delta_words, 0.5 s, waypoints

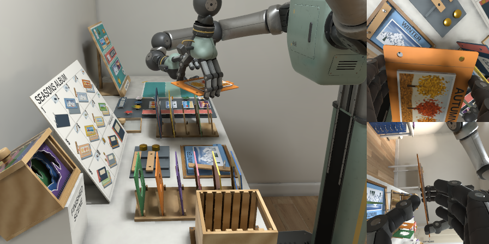R 43 253 1150, 63 1 -78, 2 -100 0, 20, tips 0 -20 145, 23 18 146, 0 18 147, -23 18 146. L 40 260 1006, -10 99 8, -69 -13 72, 115, tips 0 68 145, 23 -64 147, 0 -64 147, -23 -65 147. Base. Camera 471, 0 35 94, 100 -1 0

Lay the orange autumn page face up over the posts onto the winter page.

R left 32 down 6 away 27 tipaway 9 ccw 10 tipleft 20 open 1t500500500i500500500m500500499r500500500 L right 39 down 53 near 84 tipnear 1 ccw 23 tipright 4 close 15t500486503i500506502m500509502r500507502 B500500500
